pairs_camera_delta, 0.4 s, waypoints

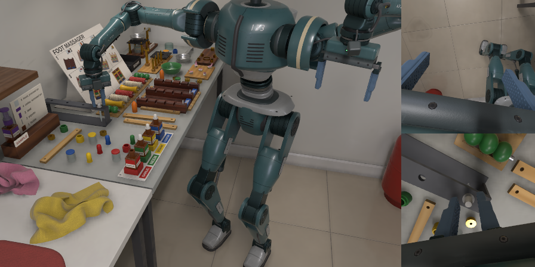R -408 -123 1424, -1 84 54, 90 -23 38, 27. L 354 -110 890, -1 85 53, -82 -31 48, 110. Base. Camera 753, 1 -84 -53

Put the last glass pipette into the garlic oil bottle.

R: position x=+0 y=+0 z=+0 rotation rx=+0.1 ry=+0.2 rz=+0.5 grip=-18 | base forward=+0 left=+0 turn_left=+0.0
